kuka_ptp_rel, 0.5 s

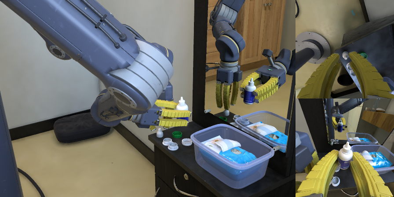R joints 47 16 -114 89 -1 -101 -31, 571 -27 126, 96 6 -29, 6 -100 0, 32. L joints 29 13 -50 78 64 -108 -21, 531 89 39, 0 0 -100, 99 -15 0, 25. Camera 199 -868 568, 27 88 -39, 95 -31 -3

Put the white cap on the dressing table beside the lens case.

R: PTP_REL {A1 1.59, A2 -6.92, A3 -1.45, A4 -14.17, A5 0.00, A6 8.92, A7 1.04}
R: GRIP(0.0)
L: PTP_REL {A1 -2.37, A2 7.75, A3 3.29, A4 17.42, A5 11.90, A6 -15.33, A7 11.44}
L: GRIP(50.1)
